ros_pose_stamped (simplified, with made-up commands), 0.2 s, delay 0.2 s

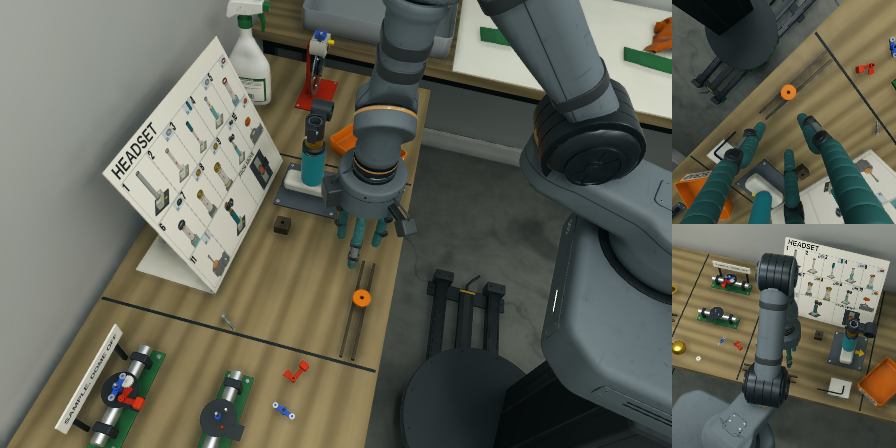R 443 35 128, 0 0 -100, -20 98 0, 58. Base. Camera 341 475 792, 19 -56 -81, -90 -42 8
pose: {position: {x: 0.4426, y: 0.0355, z: 0.1277}, orientation: {x: 0.100, y: -0.995, z: 0.002, w: 0.000}}
gripper: {position: 0.0580}
base: {forward: 0.0000, left: 0.0000, turn_left: 0.000}

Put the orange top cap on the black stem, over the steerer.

pose: {position: {x: 0.4199, y: 0.0552, z: 0.0964}, orientation: {x: 0.099, y: -0.995, z: 0.001, w: 0.001}}
base: {forward: 0.0000, left: -0.0001, turn_left: 0.000}
